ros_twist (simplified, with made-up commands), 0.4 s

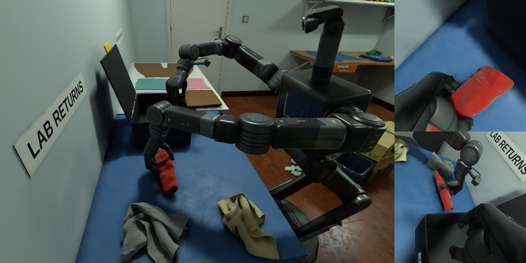R 545 -218 194, -1 0 -100, 64 77 0, 24, tips 15 20 124, 15 74 125, 6 44 74, -10 40 66, -21 39 60. L 628 11 45, -49 0 -87, -87 0 49, 53, tips 16 -14 125, 21 -82 125, 4 -81 126, -12 -80 122, -28 -77 109. Base. Camera 643 629 577, -19 -82 -53, -98 19 5

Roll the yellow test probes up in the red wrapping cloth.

right_twist: {linear: {x: 0.000, y: 0.000, z: 0.000}, angular: {x: 0.00, y: 0.00, z: 0.00}}
right_gripper: {position: 0.024}
right_thumb: {thumb_x: 0.000, thumb_y: 0.000, thumb_z: 0.000}
right_index: {index_x: 0.000, index_y: 0.000, index_z: 0.000}
right_middle: {middle_x: 0.000, middle_y: 0.000, middle_z: 0.000}
right_ring: {ring_x: 0.000, ring_y: 0.000, ring_z: 0.000}
right_little: {little_x: 0.000, little_y: 0.000, little_z: 0.000}
left_twist: {linear: {x: 0.050, y: -0.005, z: -0.014}, angular: {x: 0.00, y: -0.08, z: 0.00}}
left_gripper: {position: 0.038}
left_thumb: {thumb_x: 0.000, thumb_y: 0.000, thumb_z: 0.000}
left_index: {index_x: 0.000, index_y: 0.000, index_z: 0.000}
left_middle: {middle_x: 0.000, middle_y: 0.000, middle_z: 0.000}
left_ring: {ring_x: 0.000, ring_y: 0.000, ring_z: 0.000}
left_little: {little_x: 0.000, little_y: 0.000, little_z: 0.000}
cmd_vel: {linear: {x: 0.000, y: 0.000}, angular: {z: 0.000}}
